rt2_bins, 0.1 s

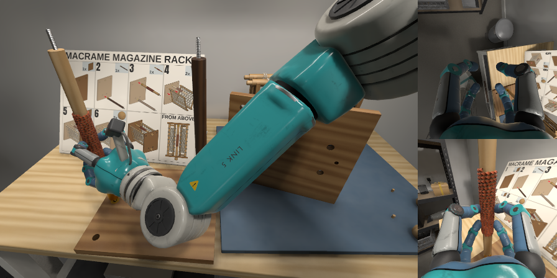R 502 90 159, 82 57 1, 41 -58 -71, 31, tips 0 -22 122, 23 0 122, 0 23 122, -22 0 122. L 422 414 319, 34 10 -93, 89 28 36, 46, tips 0 29 123, 30 0 123, 0 -30 123, -30 0 123. Base. Head -16 34. Camera 161 -24 382, 80 -23 -56, -28 -96 0

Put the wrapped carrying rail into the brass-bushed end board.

0 128 128 126 128 128 128 221 128 128 128 128 128 128 128 128 128 128 128 128 128 128 128 128 128 128 162 128 128 128 128 128 128 128 128 128 128 128 128 128 128 128 128 128
